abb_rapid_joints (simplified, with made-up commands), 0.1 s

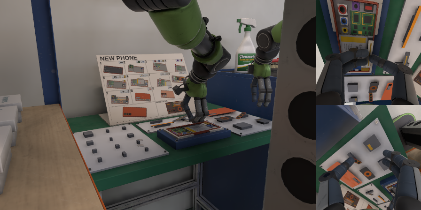R joints 13 -32 109 -17 -40 -153, 296 -291 86, 0 0 -100, -86 50 0, 66, tips 0 -42 145, 12 41 147, -12 41 147. L joints -56 -12 86 -46 -56 -104, 325 -10 40, 8 2 -100, 100 0 8, 1, tips 0 10 129, 12 -8 131, -12 -8 131. Torso joints 824. Base. Camera -282 428 271, 87 -44 -23, -46 -89 -2
T_ROB_R: MoveAbsJ [12.8,-32.0,109.1,-17.3,-39.7,-153.1], v10, fine, tool0;
T_ROB_R: g_MoveTo 66.0;
T_ROB_R: Set_thumb [0.0,-42.0,145.3];
T_ROB_R: Set_index [11.5,41.5,147.0];
T_ROB_R: Set_middle [-11.5,40.7,147.0];
T_ROB_L: MoveAbsJ [-56.5,-11.6,86.0,-45.6,-56.2,-103.8], v10, fine, tool0;
T_ROB_L: g_MoveTo 0.6;
T_ROB_L: Set_thumb [0.0,9.7,129.4];
T_ROB_L: Set_index [11.5,-7.9,130.7];
T_ROB_L: Set_middle [-11.5,-8.1,130.8];
Set_torso [824.2];
Set_base [0.0,0.0,0.0];

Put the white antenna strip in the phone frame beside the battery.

T_ROB_R: Set_thumb [0.0,-42.3,145.3];
T_ROB_R: Set_index [11.5,41.6,147.0];
T_ROB_R: Set_middle [-11.5,41.0,147.0];
T_ROB_L: MoveAbsJ [-56.2,-11.2,84.8,-45.7,-55.4,-103.4], v50, fine, tool0;
T_ROB_L: g_MoveTo 0.0;
T_ROB_L: Set_thumb [0.0,6.2,127.5];
T_ROB_L: Set_index [11.5,-5.6,129.7];
T_ROB_L: Set_middle [-11.5,-5.9,129.4];
